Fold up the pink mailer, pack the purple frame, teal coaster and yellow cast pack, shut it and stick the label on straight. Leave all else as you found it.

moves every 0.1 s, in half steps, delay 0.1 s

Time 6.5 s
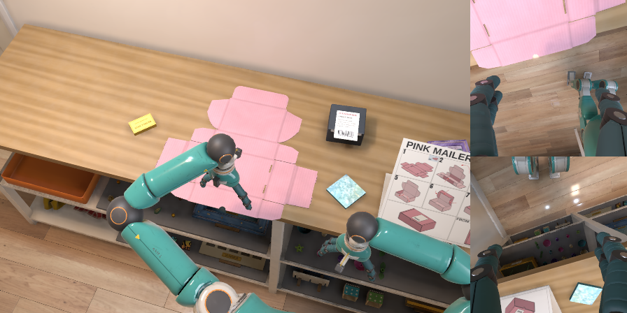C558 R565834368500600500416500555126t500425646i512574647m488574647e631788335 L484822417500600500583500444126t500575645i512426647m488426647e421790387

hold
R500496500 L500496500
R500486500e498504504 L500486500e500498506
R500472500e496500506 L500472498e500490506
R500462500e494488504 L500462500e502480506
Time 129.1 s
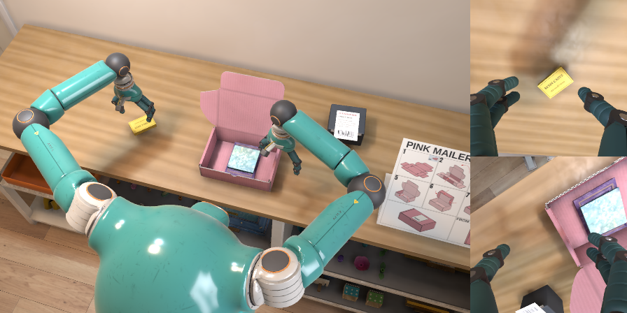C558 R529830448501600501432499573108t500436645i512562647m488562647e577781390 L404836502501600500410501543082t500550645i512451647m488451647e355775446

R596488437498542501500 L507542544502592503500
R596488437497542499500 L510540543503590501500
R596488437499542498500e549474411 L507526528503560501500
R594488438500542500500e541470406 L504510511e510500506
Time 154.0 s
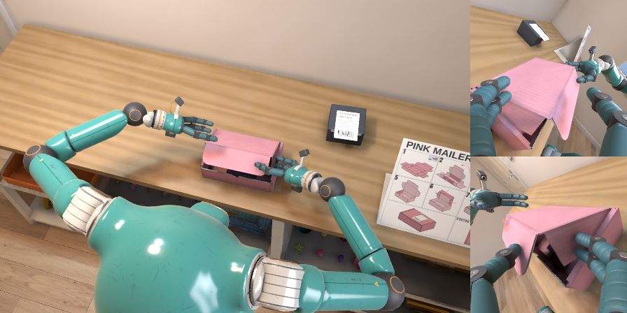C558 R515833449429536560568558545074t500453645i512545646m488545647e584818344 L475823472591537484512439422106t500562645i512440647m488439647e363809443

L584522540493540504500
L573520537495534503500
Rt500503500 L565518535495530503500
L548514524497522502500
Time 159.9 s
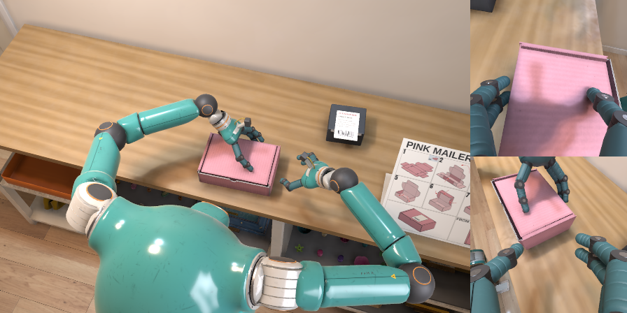C558 R537828438451573548559487580073t500455646i512545646m488545647e595788342 L502849467560575473476484404106t500563645i512439647m488440647e398806457

R579486458475448447500 L489448518503500501500
R579490458475448443500 L466438521507508505500t500499500
R575494458474448441500 L439448518511516512500m500499500e471446514
R575494458474448441500 L415460516517524518500
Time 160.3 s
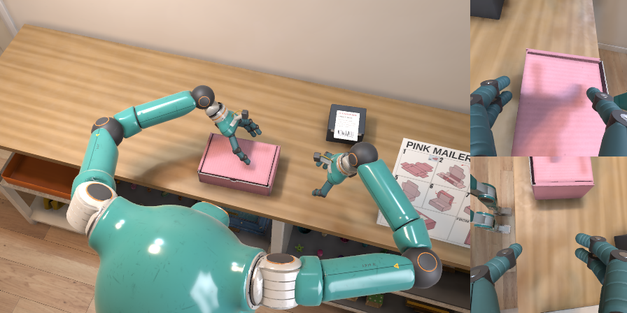C558 R555826428472594518518487598074t500454646i512545646m488545647e596779349 L497839471556578473473487405105t500562646i512439647m488440647e394798459

R570494461477452446500 L396472515523530524500
R544498476483470466500 L390478513524532526500
R516500491 L388478512525532525500
R502502499498498497500 L388478512525534525500
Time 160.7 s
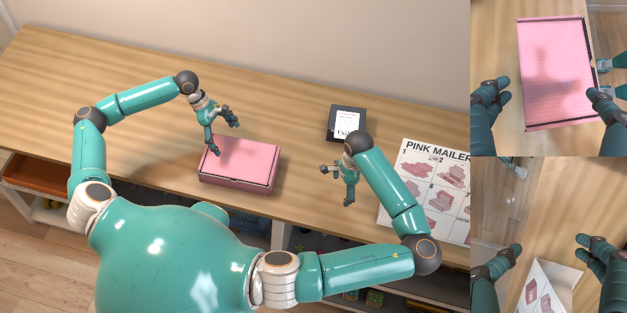C558 R568825421500600500488500599074t500454646i512545646m488545647e595775352 L473833474537590477453497412105t500562646i512439647m488439647e382787459

L388478512525534527500
L390480512525532527500
L388480512524532526500
L388480512524532526500e441452473
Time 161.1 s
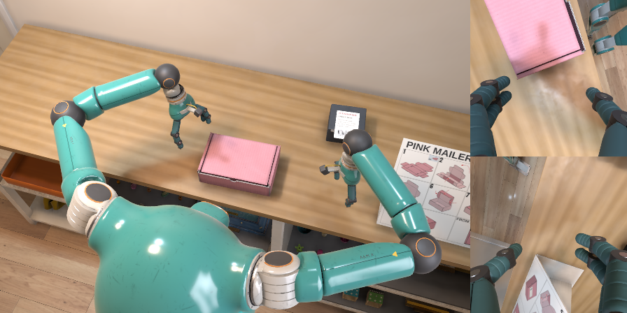C558 R568825421501600500487500599074t500454646i512545646m488545647e595775352 L448828477514598489433502426105t500562646i512439647m488439647e369778455

L396482510523530524500
L437488506513518515500
L479496503504506507500
R501502502
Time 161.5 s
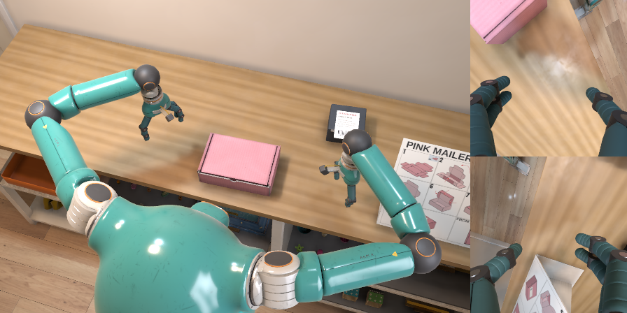C558 R568825421501600500487500599074t500454646i512545646m488545647e595775352 L430825479500600501421500439105t500562646i512439647m488439647e361771451

L503500501
hold
hold
R506484540527508494500t500508500i500491500m500492500
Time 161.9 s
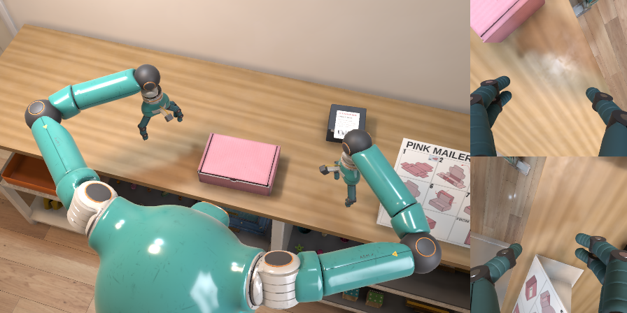C558 R568825421501600500487500599074t500454646i512545646m488545647e595775352 L430825479499600501421500439105t500562646i512439647m488439647e361772451

R514470582552514491500t500512500i500488500m500488500
R517476591561516491500t500512500i500488500m500488500
R517490587562518493500t500512500i500488500m500488500
R516504582563516494500t500505500i500497500m500496500
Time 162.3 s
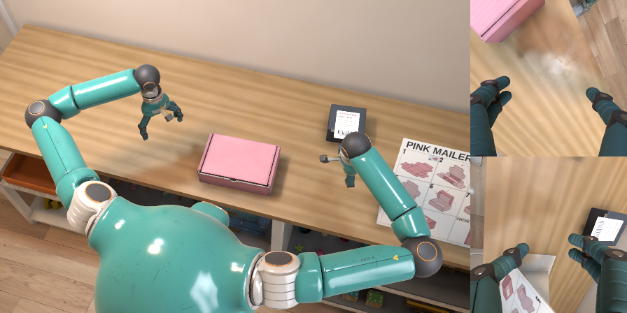C558 R571820441510591541498459591049t500467646i512532646m488533647e596777349 L430825479499600501421500439105t500562646i512439647m488439647e362772451

R514520579564514496500t500508498i500494499m500494499
R512536574565514498500t500504500i500497500m500496500
R509550569564512501500t500504500i500496500m500495500
R507564562564508501500t500500501i500499500m500499500e467642477
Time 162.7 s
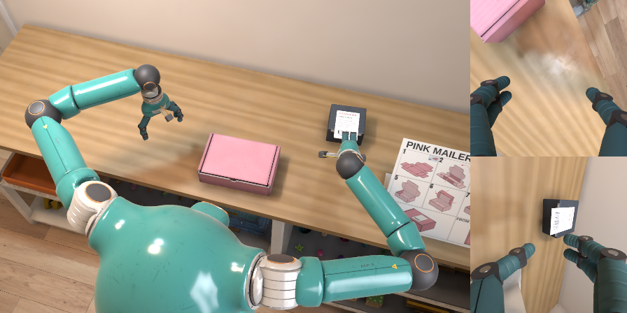C558 R574826459517562576506422562037t500473645i512527646m488527647e594792345 L430825479499600501421500439105t500562646i512439647m488439647e361772451

R508570555560508501500t500510497i500492498m500492498e443666477
R508552530539506501500t500502500i500499500m500498500e451614482
R502520508t500509498i500494499m500493499
Rt500496501i500501501m500501501
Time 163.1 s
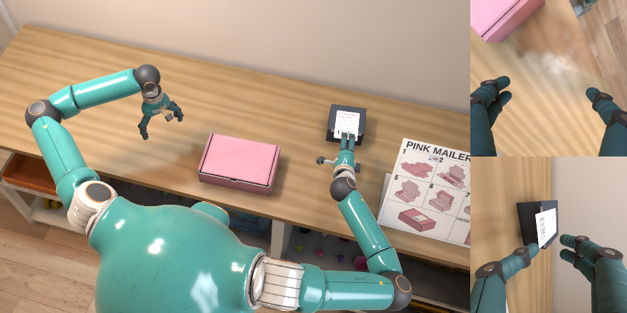C558 R575835467519538590508407537027t500478644i512523646m488523646e586814342 L430825479499600501421500439105t500562646i512439647m488439647e361771451

Rt500496501i500501501
Rm500503501
hold
R501508506
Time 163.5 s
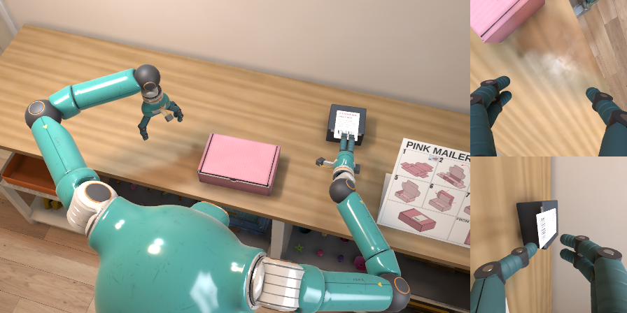C558 R575836466520538590508407537032t500475645i512524646m488524647e586815342 L430825479499600501421500439105t500562646i512439647m488439647e362772451

R502528520
R503540530500498500500 L500500500
R505542534
R506530531
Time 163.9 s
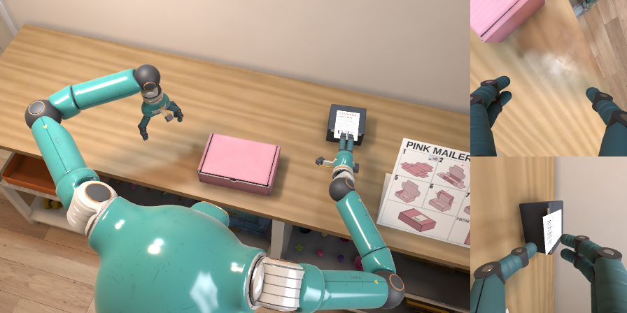C558 R576843472519538591508407537032t500475645i512524646m488524647e583819346 L430825479499600501421500439105t500562646i512439647m488439647e362771451

R505518529
R506510527
R506506527
R506504522
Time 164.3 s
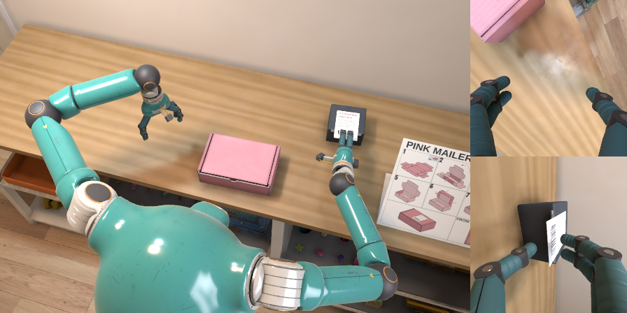C558 R577846479519538591508407537032t500475645i512524646m488524647e581820352 L430825479499600501421500439105t500562646i512439647m488439647e362771451

hold
hold
hold
hold
Rt500503500i500497500m500496500
